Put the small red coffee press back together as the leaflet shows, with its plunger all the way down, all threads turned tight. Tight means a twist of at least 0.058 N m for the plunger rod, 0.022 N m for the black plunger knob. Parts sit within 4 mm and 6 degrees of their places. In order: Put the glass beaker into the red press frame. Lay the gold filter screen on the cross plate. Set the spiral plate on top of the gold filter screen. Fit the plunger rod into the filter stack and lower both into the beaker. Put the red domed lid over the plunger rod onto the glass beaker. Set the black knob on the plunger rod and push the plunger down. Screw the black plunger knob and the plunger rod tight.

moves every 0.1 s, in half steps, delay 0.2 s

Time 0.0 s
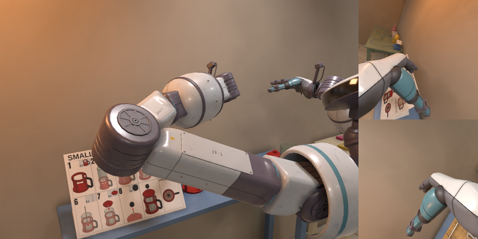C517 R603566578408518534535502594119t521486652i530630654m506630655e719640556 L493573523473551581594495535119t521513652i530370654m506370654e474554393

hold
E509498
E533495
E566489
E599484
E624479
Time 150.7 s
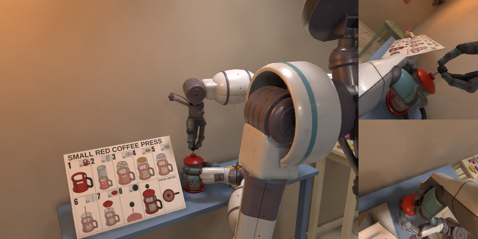C517 R513623555483594470545534582020t521537653i534576654m508579654e624559557 L514649552443513581582500557081t522492653i529393654m506388654e542669418

R500498500500462500500t500500499i500501500m500501500
R493500501500416500500t500498500i500502500m500502500e525484508
R493500501500392500500t500496500i500505500m500505500
R493498501502388501500t500496500e533474510
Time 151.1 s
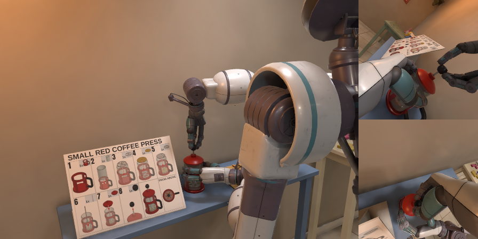C517 R513623554492594467521534592023t522536652i533578654m508581654e626557558 L514649552443513581582500557081t522492653i529393654m506388654e542669418

R494498499501390503500i500502500m500502500e531474509
R494498498499394502500t500499500i500503500
R495500496499396502500e517504505
R495500496499400502500m501500500
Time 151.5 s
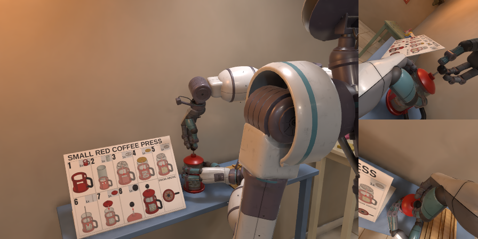C517 R513623555519594472449534579031t522532653i533582655m508584654e631553559 L514649552443513581582500557081t522492653i529393654m506388654e542668418

R497498497499402502500
R498498495499402502500e501516498
R499500493499402502500
R499500493500404500500m500501501
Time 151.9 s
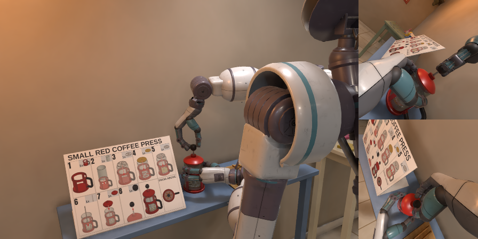C517 R512623554533594492409534525032t522532653i533584655m509584654e632556560 L514649552443513581582500558081t522492653i529393654m506388654e542669418

R501502494500404500500t500499501e483520495
R502500494500402500500
R504500495500400500500
R504500495500398500500e465510490
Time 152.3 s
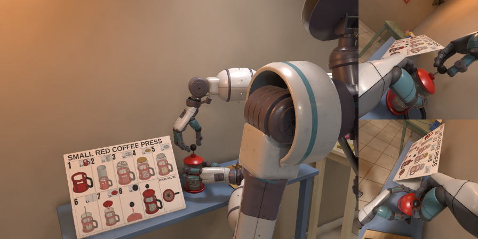C517 R513623554530594516415534459033t521531653i533584655m509585655e629560559 L515649552443513581582500557081t522492653i529393654m506388654e542669418

R504500495501394498500
R506500496501392498500e458498486
R508500497501390498500
R507500499501390498500e463476491
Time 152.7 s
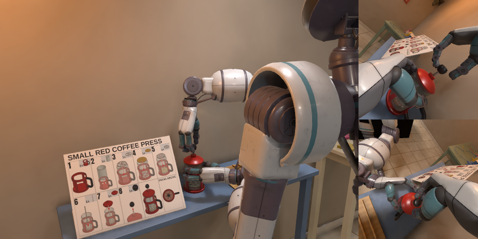C517 R513623554510594533467534412034t521531654i533584655m509585655e622562556 L514649552443513581582500558081t522492653i529393654m506388654e543668418

R506502501502390496500t500502500i500499500m500498500
R507498503503386497500t500504499m500498499e471474492
R507498503503380497500t500502500m500498500e479476493
R507498505503378497500t500505500i500496500m500496500e484474496
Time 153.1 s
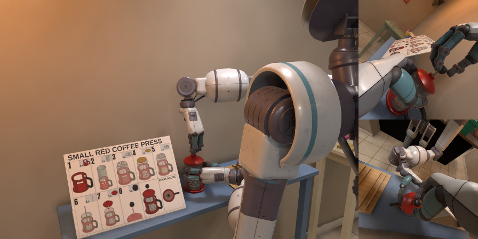C517 R513623554483594530542535416031t522532654i533584655m509584655e616558555 L514649552443513581582500558081t522492653i529393654m507388654e543669418

R506500507502384496500i500495500m500495500e493476497
R504500506501424498500t500505500m500495500e498482499
R501498503503470499500t500505500i500495500m500499500
Rt500504499i500498499m500498499
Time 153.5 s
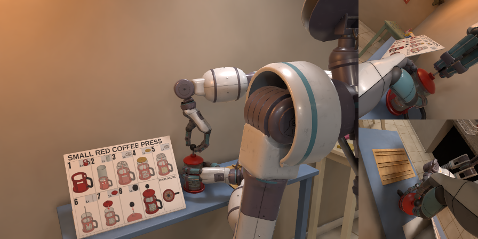C517 R513623554467594510589535469023t522536654i533580655m509580655e615554554 L514649552443513581582500557081t522492653i529393654m506388654e542668418

Rt501513496i499494498m500494497
R500502500500506500500t502518494i499492497m499490496
R500504500500544500500
R497508497500592500500t501517495i499491498e498524499
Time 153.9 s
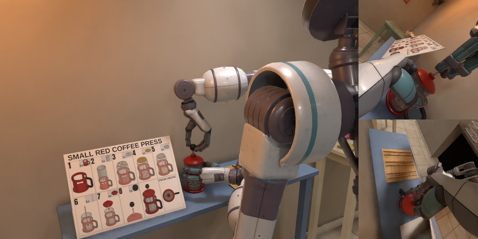C517 R513623554467594511589535471020t522539653i533579654m509579654e615553554 L514649552443513581582500557081t522492653i529393654m506388654e542668418

R495508496498616499500t502518495m500490497e503524499 Lt501481499i500513500m499505500
R495508496498622499500t502520493i498490497m500489496e512524503
R494506498497620501500t503523492i498489496m500488495e521520507
R494506499499618502500t503524492i498488496
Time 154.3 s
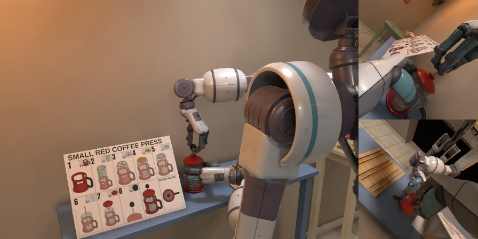C517 R513623554484594531545535418019t521539653i534578654m509579654e615558554 L514649552443513581582500557081t521492653i529393654m506388654e542668418

R492506503499616502500t503525492e532512511
R492506503497614501500
R493506506497610501500e540500513
R493506506499608502500e540492513
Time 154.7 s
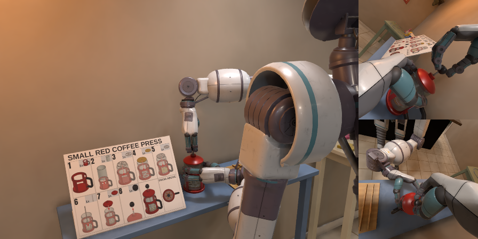C517 R513623554512594533468535412019t522539653i533578654m509578654e621560556 L515649552443513581582500557081t522492653i530393654m506388654e542669418

R495506507501606503500e540488513
R497506507499602502500e538488512
R499506508498598504500e535484510
R499506508501596503500e531480509
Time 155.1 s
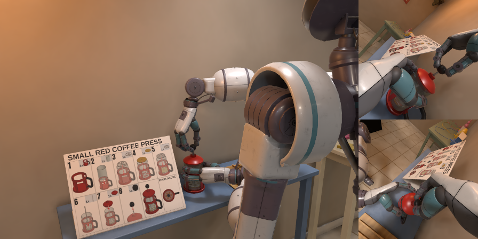C517 R513623554532594515416535460019t522539653i533578654m509578654e628557558 L515649552443513581582500557081t522492653i530393655m506388654e542669418

R501506509501598503500e525486506
R501506507499598502500e519498506
R503506508499598502500
R503506508502598501500
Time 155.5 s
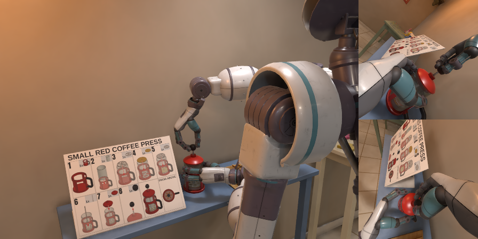C517 R513623554533594491409535524019t522539653i533578654m509578654e632553560 L515649552443513581582500557081t522492653i530393655m506388654e542669418

R503506508503600499500
R505506504502600501500e488488497
R507506505502602501500
R507506503500606500500e476496494
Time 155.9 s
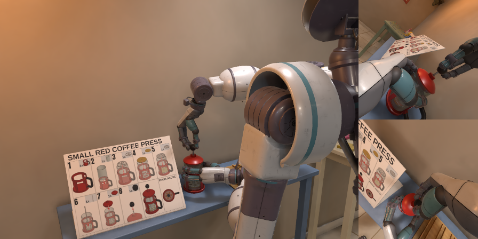C517 R513623554518594471448534578019t522539653i533578654m509578654e632552560 L514649552443513581582500557081t522492653i530393655m506388654e542669418

R507506503501612498500e469502491
R506506501501614498500e463510489
R507506499501604498500t502518495i499492498m499492497
R504502500502564496500t500505499i500498500m500498500
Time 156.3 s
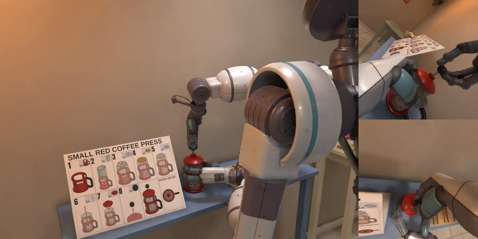C517 R513623554491594466520535591019t522539653i533578654m509578654e627552558 L514649552443513581582500557081t521492653i530393655m506388654e542668418

R502498501502524496500t500499500i500501500m500501500
hold
R499498502500488500500i500501500
R497498503500448500500t501500500i500501500m500501500e515484506
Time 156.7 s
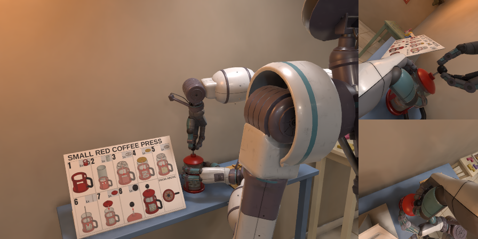C517 R513623555483594470546534582023t521536653i534579654m509579654e624554557 L514649552443513581582500557081t522492653i530393655m506388654e542668418

R495498502500408500500t500498500i500504500m500503500
R493498501502390501500t500495500i500505500m500506500e531482509
R494500499502388501500t500494500e529474508
R493498497502390501500t500497500m500502500
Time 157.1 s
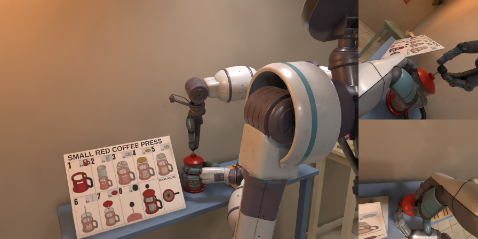C517 R513623555502594466496534594028t522534653i534582654m509582654e628551559 L515649552443513581582500557081t522492653i530393655m506388654e542669418

R495502496499394502500e524502506
R495500496499398502500
R495500496499400502500
R496502494499402502500e504520502
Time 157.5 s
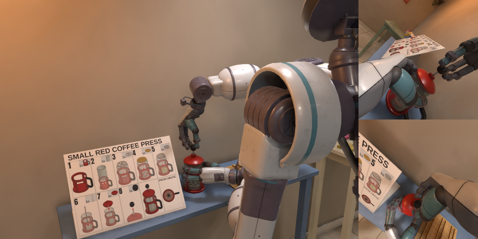C517 R513622555526594478431534564033t522531653i534584654m509585654e632549560 L514648552443513581582500557081t521491653i529393655m505388654e542668418

R498500495499404502500
R501500494500404500500
R501502494498402499500e484524496
R501500494498402499500
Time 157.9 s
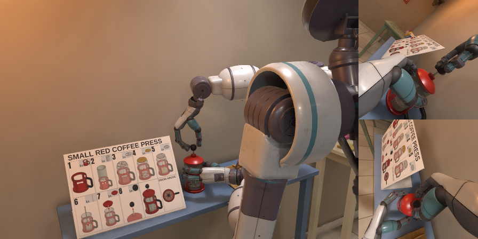C517 R513623554534594500406534504033t522531653i534584654m509585654e632554560 L515649552443513581582500557081t522492653i530393655m506388654e543669418

R501500494500402500500
R503502493500400500500e470518489
R504500495500398500500e466510488
R506500496501396498500e462496488
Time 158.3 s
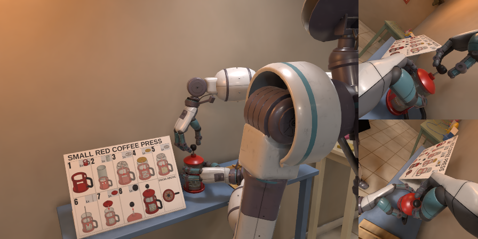C517 R513623554525594523427534440033t522531653i534584654m509585654e627558558 L515649552443513581582500557081t522492653i530393655m506388654e543669418

R507502494501394498500e461490490
R507500499501392498500e462490488
R509500499502388496500
R508500501502386496500t500502500i500498500m500498500e466490488
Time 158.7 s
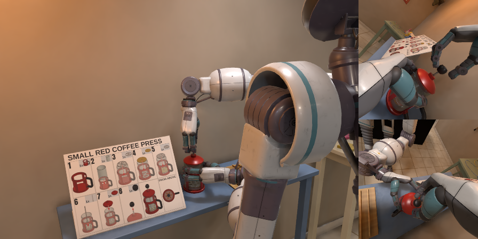C517 R513623554502594534490534407033t522531653i534584654m509585654e620558556 L514649552443513581582500558081t522492653i530393655m506388654e542669418

R506502502501382498500t500505499i500499500m500499500e471484492
R506500507503380499500t500501500i500501500m500501500
R506498507503378497500t500504500i500498500m500498500e489476495
R507498505503392497500t500503500i500495500m500496500e494474498
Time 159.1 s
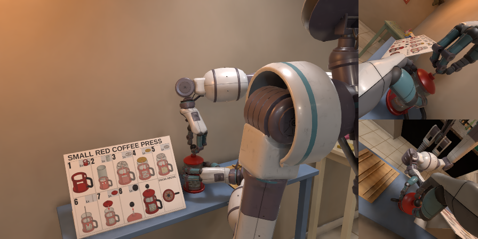C517 R513623554475594524564535432029t522534653i534584654m509584654e615556554 L514649552443513581582500557081t522492653i530393655m506388654e542669418

R503498503503438499500t500504500i500495500e498480499
R501500503503480499500t500504500i500495500m500496500
Ri500495500m500496500
Rt500505498i499497499m500498499
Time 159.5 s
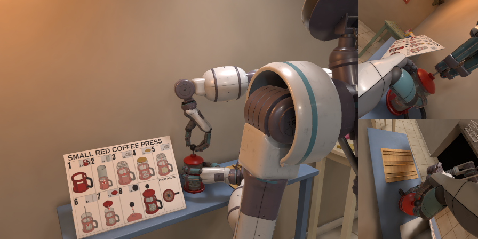C517 R513623554467594510589535472023t522537653i534579655m509580654e615552554 L515649552443513581582500557081t521492653i530393655m506388654e542668418

R500502500500516500500t501515495i499494497m499494497
R499508497500560500500t502524492i498490496m499490495
R497510497500600500500m499489496e500526500
R495508496498618499500i498489497e506522502
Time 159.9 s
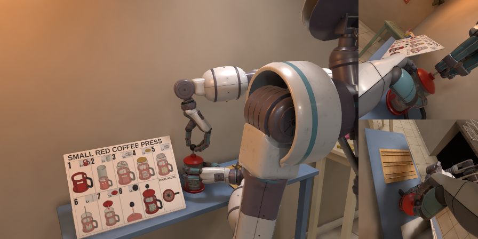C517 R513623554469594516583535456019t521539652i534577654m508579653e615554554 L515649552443513581582500557081t522492653i530393655m506388654e542668418

R493508497498622499500e514520504
R492508499498620499500e521518507
R491508501499618502500e530514511
R492508503499616502500e536510513
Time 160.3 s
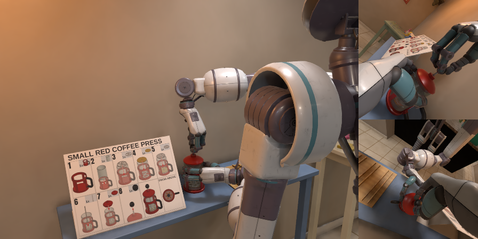C517 R513623554493594534520535408018t521539652i533577654m508578653e616557555 L514649552443513581582500557081t522492653i530393655m506388654e542669418

R493508506499612502500e538504512
R493508506499608502500e540498513
R494508508499608502500e540492513
R494508508499604502500e540488513
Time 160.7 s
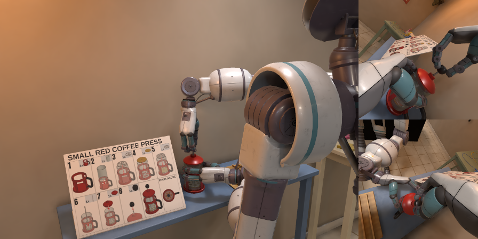C517 R513623553520594529447535423018t521539652i533577654m508578653e623557557 L514649552443513581582500557081t522492653i530393655m506388654e542668418

R496508509501600503500e537482511
R499508508501598503500e533478510
R500506511501596503500e527476507
R501508509499596502500
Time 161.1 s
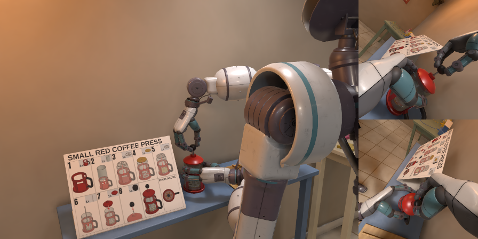C517 R512623554534594508409535480018t522539653i533577654m508578654e629552559 L514649552443513581582500557081t522492653i530393655m506388654e542669418

R501508509499596502500e516494503
R502508510502596501500
R505508509502596501500
R506508507502600501500e496486500
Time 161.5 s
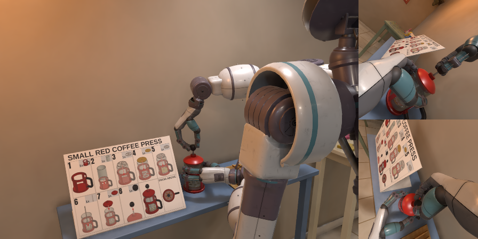C517 R512623554530594484417535543018t522539653i533576654m508578654e632549560 L514649552443513581582500557081t521491653i530393655m506388654e542668418

R506508507500602500500e490486498
R506508507501604498500e478490495
R507508505501608498500e475496494 Lt500481499m501505500
R508508501501612498500e469504491
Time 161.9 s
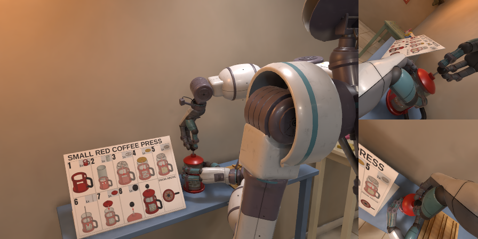C517 R513623554511594467467535588018t521539653i533576654m508578653e630547559 L515649552443513581582500557081t521492653i530393655m506388654e542669418

R509508499501614498500e465508490
R507506499502598496500t501514496i499495498m500494498e467510490
R504502500502554496500t500502500i500499500m500499500
R502500501501518498500t500499500i500501500m500501500
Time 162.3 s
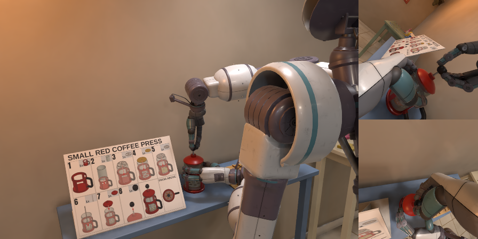C517 R513623555484594469539535585018t521538653i533576654m508578654e624548558 L515649552443513581582499557081t521492653i530393655m506388654e543669418

R500498500
R498498499501482498500t500500499i500501500m500501500
R496500500501438498500t501500500i500501500m500501500e516490504
R493500501500402500500t500496500i500504500m500504500
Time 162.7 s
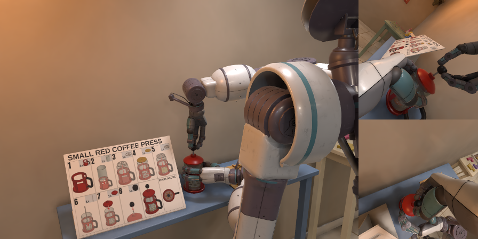C517 R513623555484594470542534584022t521536653i533578654m508579654e624548558 L515649552443513581582499558081t521491653i530393655m506388654e543669418

R495500502500388500500i500505500m500504500e535490509
R496500500501388503500i500503500e532478507
R494498498501392503500i500502500
R495500496499396502500i500502500e519504506
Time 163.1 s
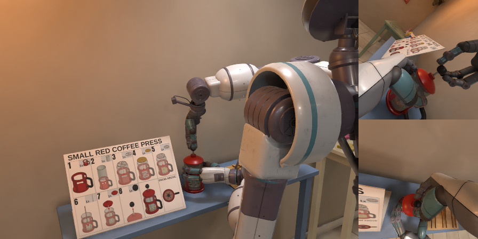C517 R513623555510594468473534590030t521533653i534582654m508583654e629545559 L515648552443513581582499557081t521491653i530393655m506388654e543668418

R495502496499398502500t501499500m501501500
R495500496499400502500
R498500495499404502500e504522502
R498500495499406502500
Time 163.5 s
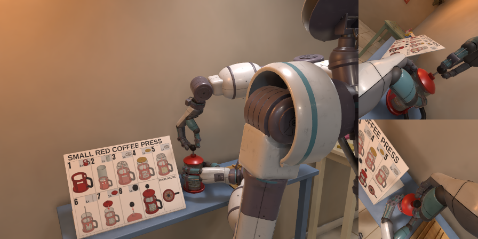C517 R512623554530594483419534548032t521532653i534584654m509584654e632547560 L514649552443513581582499557081t521491653i530393655m506388654e543669418

R498500495499406502500
R501502494500406500500e484528496
R502500494500404500500
R503500493500402500500
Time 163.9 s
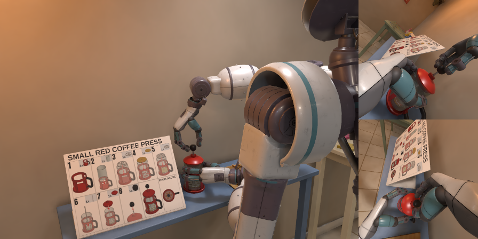C517 R512623554533594506407534485032t522532653i534584654m509585654e631553559 L515649552443513581582499558081t521491653i530393655m506388654e543668418

R504502495501400498500e467522490
R506502496501396498500
R504500495501392498500
R506502496501392498500 Lt502481499m500505500
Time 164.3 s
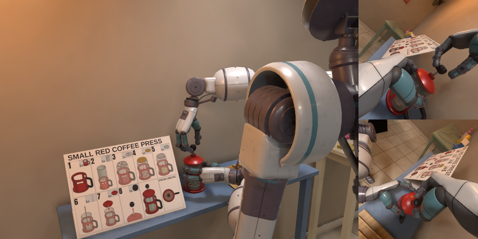C517 R513623554520594528442534426032t522532653i534584654m509585654e625558558 L515649552443513581582499558081t521491653i530393655m506388654e543668418

R507500499501390498500
R509500499502386496500e463494489
R508500501502384496500t500502500i500499500m500498500e467484490
R507500503503380497500t500504500e473480491
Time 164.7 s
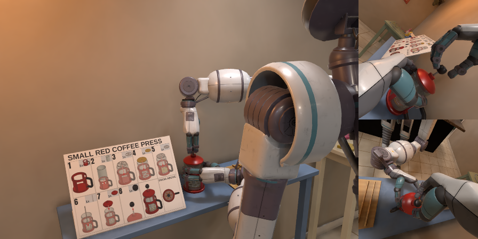C517 R513623554493594534513534407032t522532653i534584654m509585654e618560555 L515649552443513581582500558081t522491653i530393655m506388654e543669418

R507500505503378499500t500500501i500501500m500500501e481478494
R506498507503378499500t500502500i500498500m500498500e488474497
R506500507503402497500t500504500i500497500m500495500e494478499
R503498503503448497500
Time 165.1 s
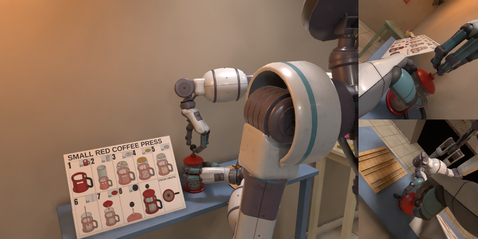C517 R513623554469594517580535452030t522533653i534584654m509583655e615556554 L514649552443513581582500557081t522491653i530393655m506388655e542669418

Ri500497500m499500500
Rt499499500i500497500m500502500
Ri500497501
R500502500500522500500t499500500i500501500m501500500
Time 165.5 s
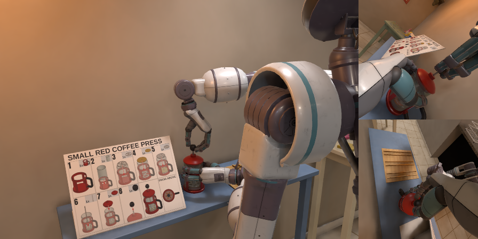C517 R513623554467594510590535472024t522537653i534580654m509581654e615554554 L514649552443513581582500557081t522491653i530393655m506388655e542669418

R499506497500570500500t501508498i500498499m500496499
R496510494500606500500t501515496i499495498m499492497e501526498
R494508493498620499500t502518495i499493498m499491497e508520501
R493504495497622501500t502519495i499492498m499491497e517518505
